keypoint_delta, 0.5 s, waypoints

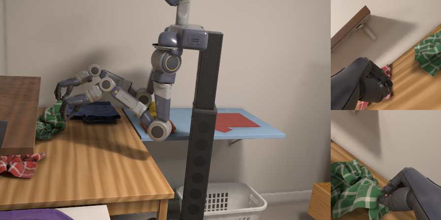R -505 519 1876, -31 95 -10, -90 -32 -29, 0, tips 14 40 125, 20 53 126, 2 50 126, -13 46 122, -28 49 109. L -397 519 1586, -32 95 -6, 93 32 18, 0, tips 14 -43 124, 22 -52 126, 4 -51 125, -13 -51 122, -28 -53 109. Base. Camera 1493, 2 27 96, 100 -9 0

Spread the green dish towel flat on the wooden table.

R527474488491498494491496494t505537481i499479490m503490494r500500500l500500500 L536476467493497498485492497t501497498i499503499m500502499r500500500l500500500 B500500500
